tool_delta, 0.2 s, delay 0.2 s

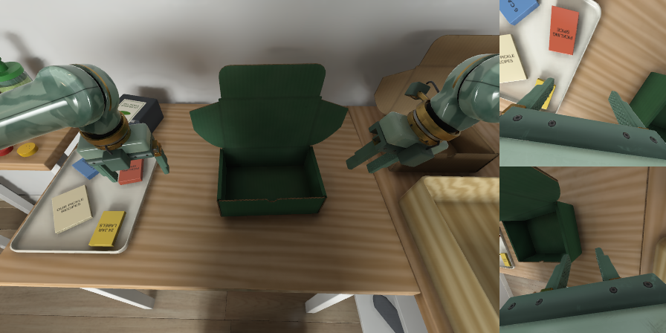R 230 353 284, -36 92 14, 93 35 8, 45. L -240 389 293, -2 99 11, 98 0 20, 99. Base. Head 0 52. Camera 491, 0 78 62, 100 0 0

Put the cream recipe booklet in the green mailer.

R499502499501498501500 L498374523504502472500 E499500
